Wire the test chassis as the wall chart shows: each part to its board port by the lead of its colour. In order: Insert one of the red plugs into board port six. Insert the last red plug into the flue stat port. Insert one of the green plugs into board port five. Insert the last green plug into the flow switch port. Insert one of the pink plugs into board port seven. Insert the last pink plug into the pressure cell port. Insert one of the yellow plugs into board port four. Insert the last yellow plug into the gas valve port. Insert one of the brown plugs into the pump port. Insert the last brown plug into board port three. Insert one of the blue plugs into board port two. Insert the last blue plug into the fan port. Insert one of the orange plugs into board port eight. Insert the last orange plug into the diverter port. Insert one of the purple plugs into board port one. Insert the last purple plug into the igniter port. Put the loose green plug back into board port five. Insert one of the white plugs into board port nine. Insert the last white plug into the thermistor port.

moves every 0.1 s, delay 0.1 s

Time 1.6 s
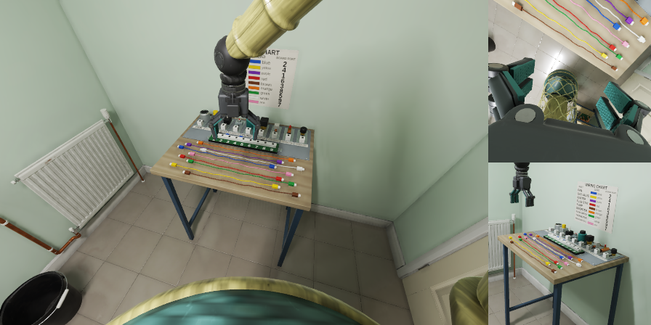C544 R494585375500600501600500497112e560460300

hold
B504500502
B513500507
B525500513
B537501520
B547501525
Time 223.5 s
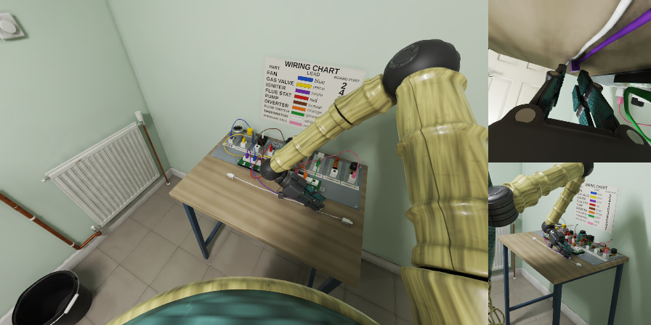C544 R575655359582547467538499592023e589530351

R500500500500500500484
hold
hold
hold
hold
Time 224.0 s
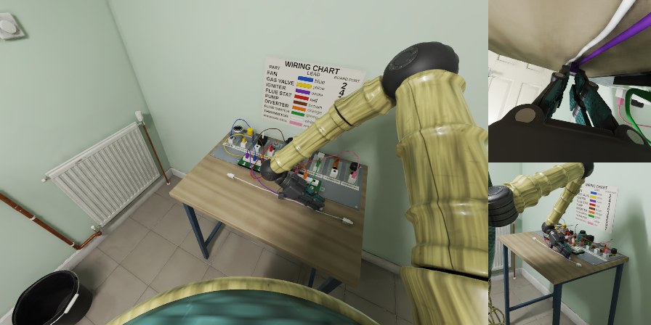C544 R575656359582547467538499592012e590530351

hold
R499491500
R499481500
R499469501501501501500e508478489
R497462504502503502500e513474485
R491461514505508505500e515474484
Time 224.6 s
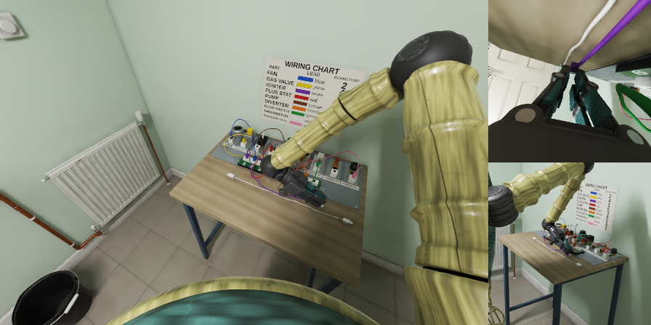C544 R574646360581549467539499592012e593521346

R484465524508513508500e516479485
R479472531510516511500e517486487
R476478534512519514500e519492488
R475480535514520514500e519495489
R475481536514519514500e517496491
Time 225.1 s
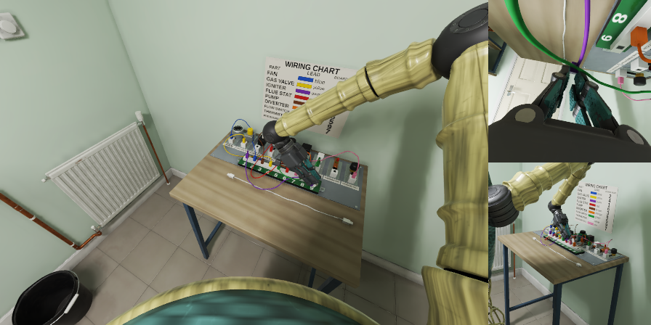C544 R564630374558569458564493577012e602513340

R475482537515519513500e514497493
R474484538516520512500e511498494
R474487538517520511500e508498495
R474489540519520510500e504497496
R474491540520519508500e500495497
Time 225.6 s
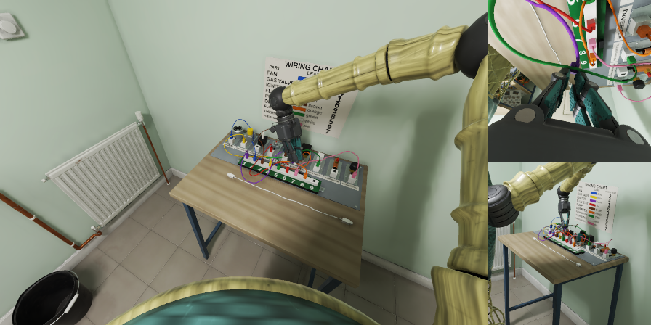C544 R552621393529589464586492550012e606513337

R474494539520520506500e495494499
R473496540521520504500e490492500
R474498539521520503500e484491502
R474500540522520502500e477489503
R474502540522520501500e470488504
